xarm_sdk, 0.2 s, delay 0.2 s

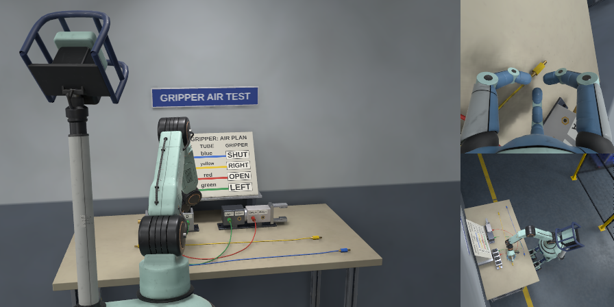R 450 29 37, 9 67 -74, 90 27 35, 22, tips 0 -19 133, 16 10 133, -17 10 133. Base. Camera -1301 69 804, 95 -20 -24, -21 -98 0
arm.set_servo_cartesian([449.7, 29.0, 37.2, 154.8, -35.1, 121.9])
arm.set_gripper_position(134)
arm.move_thumb(0.0, -19.3, 132.9)
arm.move_index(16.4, 9.8, 132.8)
arm.move_middle(-16.7, 9.7, 132.8)
base.move(0.0, 0.0, 0.0)

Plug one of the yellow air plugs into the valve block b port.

arm.set_servo_cartesian([454.3, 45.3, 15.4, 154.8, -35.1, 122.4])
arm.set_gripper_position(137)
arm.move_thumb(0.0, -19.3, 133.0)
arm.move_index(16.5, 9.9, 132.8)
arm.move_middle(-16.8, 9.7, 132.7)
